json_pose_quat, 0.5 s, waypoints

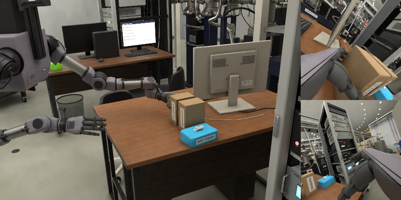R 409 -162 923, 81 45 -37, 59 -65 48, 96, tips 15 -12 123, 26 105 124, 5 106 125, -16 106 122, -40 102 103. L 754 254 841, 40 -87 -30, -91 -41 0, 96, tips 15 10 122, 27 -118 114, 5 -117 119, -17 -117 115, -42 -111 97. Base. Camera 795 -1259 1460, -12 93 -36, 99 11 -5
{"right": {"position": [0.409, -0.162, 0.923], "rotation": [0.009, 0.717, 0.417, 0.559], "gripper": 0.096, "thumb": [0.015, -0.012, 0.123], "index": [0.026, 0.105, 0.124], "middle": [0.005, 0.106, 0.125], "ring": [-0.016, 0.106, 0.122], "little": [-0.040, 0.102, 0.103]}, "left": {"position": [0.754, 0.254, 0.841], "rotation": [0.320, 0.677, -0.437, 0.499], "gripper": 0.096, "thumb": [0.015, 0.010, 0.122], "index": [0.027, -0.118, 0.114], "middle": [0.005, -0.117, 0.119], "ring": [-0.017, -0.117, 0.115], "little": [-0.042, -0.111, 0.097]}, "base": [0.000, 0.000, 0.000]}

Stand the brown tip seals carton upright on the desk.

{"left": {"position": [0.749, 0.264, 0.875], "rotation": [0.320, 0.677, -0.433, 0.503], "thumb": [0.015, -0.014, 0.125], "index": [0.028, -0.111, 0.118], "middle": [0.005, -0.104, 0.122], "ring": [-0.017, -0.110, 0.117]}, "base": [0.001, 0.000, 0.001]}
